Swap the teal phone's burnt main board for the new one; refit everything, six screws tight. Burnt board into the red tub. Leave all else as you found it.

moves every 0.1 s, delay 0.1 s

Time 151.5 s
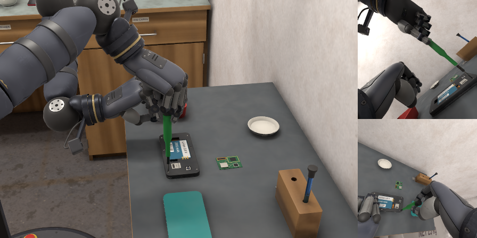C534 R498617428502600499597497475002t515534624i516558625m506545563r490543556l478542551e421584373 L498634456585549518449586507000t521456580i518452625m506457574r490460567l478461560e431597521

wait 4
R500501500
hold
R500501500
hold
hold
R500502501
R499504501
R499505501
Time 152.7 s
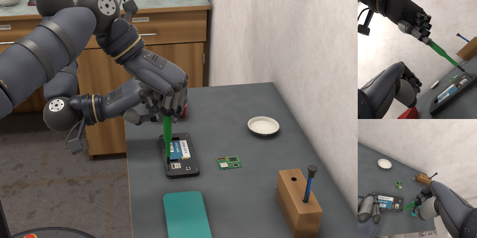C534 R498617428502600499597497475002t515534624i516558625m506545563r490543556l478542551e421584374 L498634456585549518449586507000t521456580i518452625m506457574r490460567l478461560e431597521

R498505500
R499505500
hold
hold
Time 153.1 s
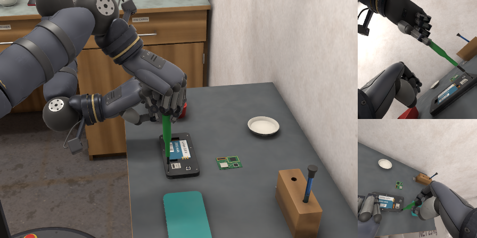C534 R497617428503600499597497475002t515534624i516558625m506545563r490543556l478542551e420584374 L498634456585549518449586507000t521456580i518452625m506457574r490460567l478461560e431597521

R499505500500498501500
R499505500500495501500
R499505499500492500500
R500505498500489500500
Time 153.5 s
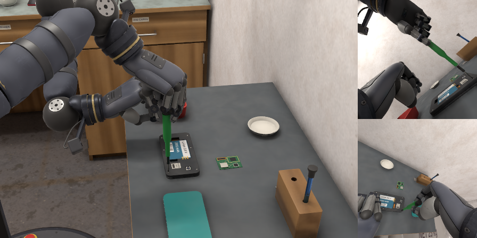C534 R497617429503600499598497480002t515534624i516558625m506545563r490543556l478542551e420584373 L498634456585549518449586507000t521456580i518452625m506457574r490460567l478461560e431597521

R499505499500488501500
R499505499500488501500
R499505499500488501500
R500505499500488501500
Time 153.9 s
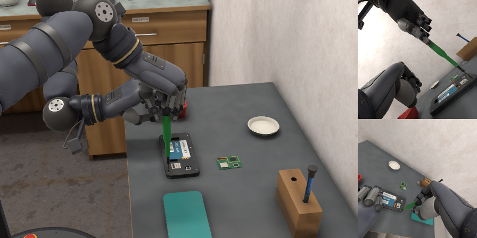C534 R497617428503600499600497497002t516534624i516558625m506545563r490543556l478542551e420580368 L498634456585549518449586507000t521456580i518452625m506457574r490460567l478461560e431597521

R500505499500488500500e501488487
R500505499500488500500
R499505499500488501500
R499505499500488501500
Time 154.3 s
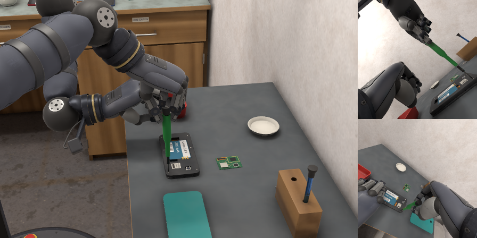C534 R497617428503600500599497516002t516534624i516558625m506545563r490543556l478542551e420574362 L498634456585549518449586507000t521456580i518452625m506457574r490460567l478461560e431597521

R500505499500488501500
R500505498500488501500
R500505498500488500500
R499505499500488500500
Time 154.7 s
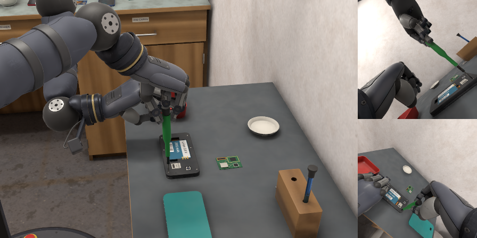C534 R497617428503600500594497533002t516534624i516558625m506545563r490543556l478542551e421570358 L498634456585549518449586507000t521456580i518452625m506457574r490460567l478461560e431597521

R499505499500490501500
R500505499499493501500
hold
hold
